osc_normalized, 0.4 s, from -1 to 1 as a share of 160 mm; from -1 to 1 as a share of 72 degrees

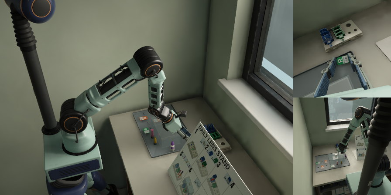R 569 76 30, 59 -11 -80, -18 -98 0, 45. Base. Camera 63 -978 1110, 22 79 -58, 96 -29 -4

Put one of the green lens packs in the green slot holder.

[0.001, -0.001, 0.068, 0.000, 0.000, 0.000, 0.42, 0.000, 0.000, 0.000]
